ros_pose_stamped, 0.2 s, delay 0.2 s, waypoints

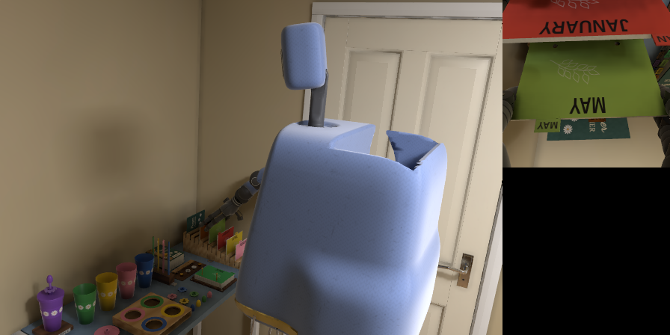R 848 -744 167, 65 2 -76, 5 100 6, 145, tips 0 -81 177, 15 79 176, -15 94 176. Base. Camera -346 992 1034, 48 -84 -26, -86 -51 6
pose: {position: {x: 0.8482, y: -0.7439, z: 0.1674}, orientation: {x: 0.034, y: 0.939, z: 0.021, w: 0.343}}
gripper: {position: 0.1453}
thumb: {thumb_x: 0.0000, thumb_y: -0.0813, thumb_z: 0.1766}
index: {index_x: 0.0152, index_y: 0.0793, index_z: 0.1765}
middle: {middle_x: -0.0152, middle_y: 0.0937, middle_z: 0.1764}
base: {forward: 0.0000, left: 0.0000, turn_left: 0.000}

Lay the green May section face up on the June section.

pose: {position: {x: 0.8414, y: -0.7326, z: 0.2547}, orientation: {x: 0.089, y: 0.949, z: 0.042, w: 0.300}}
gripper: {position: 0.1284}
thumb: {thumb_x: 0.0000, thumb_y: -0.0643, thumb_z: 0.1806}
index: {index_x: 0.0152, index_y: 0.0604, index_z: 0.1802}
middle: {middle_x: -0.0152, middle_y: 0.0938, middle_z: 0.1763}
